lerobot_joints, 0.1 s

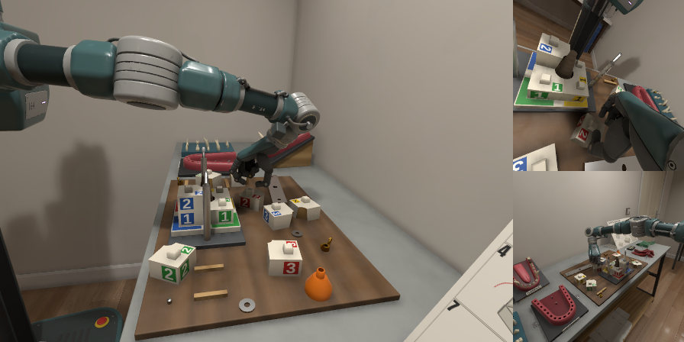R joints 88 28 -105 42 131 -100 -126, 593 -199 884, 0 0 -100, -75 66 0, 14, tips 17 26 106, 18 67 108, 7 44 75, -10 41 66, -21 39 59. Torso joints 661. Camera 378 -785 1151, 34 88 -34, 94 -35 5
{"j1.pos": 88.1, "j2.pos": 27.9, "j3.pos": -105.5, "j4.pos": 42.2, "j5.pos": 130.8, "j6.pos": -100.1, "j7.pos": -126.2, "grip.pos": 15, "thumb_x.pos": 17.2, "thumb_y.pos": 26.3, "thumb_z.pos": 106.2, "index_x.pos": 17.6, "index_y.pos": 67.2, "index_z.pos": 108.1, "middle_x.pos": 6.5, "middle_y.pos": 43.5, "middle_z.pos": 74.5, "ring_x.pos": -9.9, "ring_y.pos": 40.6, "ring_z.pos": 65.5, "little_x.pos": -21.1, "little_y.pos": 39.4, "little_z.pos": 59.4, "t1.pos": 661.0}

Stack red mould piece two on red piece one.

{"j1.pos": 88.2, "j2.pos": 28.1, "j3.pos": -105.4, "j4.pos": 42.6, "j5.pos": 130.7, "j6.pos": -100.0, "j7.pos": -126.1, "grip.pos": 14, "thumb_x.pos": 17.2, "thumb_y.pos": 25.4, "thumb_z.pos": 106.8, "index_x.pos": 17.6, "index_y.pos": 67.2, "index_z.pos": 108.2, "middle_x.pos": 6.6, "middle_y.pos": 43.5, "middle_z.pos": 73.8, "ring_x.pos": -9.9, "ring_y.pos": 40.6, "ring_z.pos": 65.6, "little_x.pos": -21.6, "little_y.pos": 39.4, "little_z.pos": 59.6, "t1.pos": 661.1}
